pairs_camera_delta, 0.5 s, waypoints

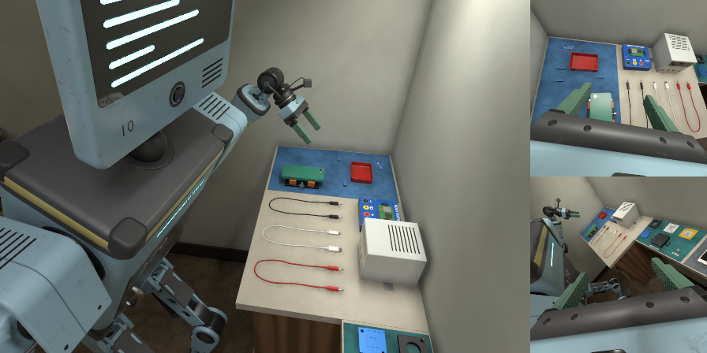R -75 261 364, 43 -5 90, 71 63 -31, 110. L 151 -140 1086, 64 75 18, -39 52 -76, 92. Base. Camera 1567, 0 -79 -61

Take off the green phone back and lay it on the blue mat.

R: position x=+0 y=+0 z=+0 | L: position x=-57 y=+11 z=+46 rotation rx=+4.7 ry=-10.4 rz=-5.7 | base forward=+0 left=+0 turn_left=+0.0
